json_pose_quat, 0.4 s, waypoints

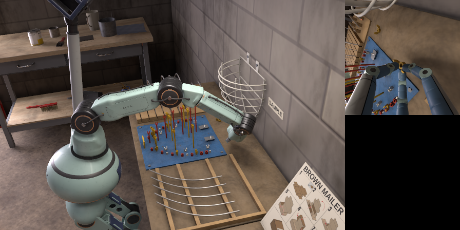R 624 0 865, 2 67 -74, -2 -74 -67, 7, tips 0 -18 147, 7 4 146, -8 4 146. Base. Camera 125 -1309 1871, 14 84 -53, 98 -20 -7
{"arm": {"position": [0.624, 0.000, 0.865], "rotation": [0.361, -0.932, 0.011, -0.004], "gripper": 0.007, "thumb": [0.000, -0.018, 0.147], "index": [0.007, 0.004, 0.146], "middle": [-0.008, 0.004, 0.146]}, "base": [0.000, 0.000, 0.000]}

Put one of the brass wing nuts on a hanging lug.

{"arm": {"position": [0.556, 0.054, 0.886], "rotation": [0.360, -0.933, 0.010, -0.001], "gripper": 0.005, "thumb": [0.000, -0.018, 0.146], "index": [-0.006, 0.002, 0.140], "middle": [0.005, 0.003, 0.140]}}
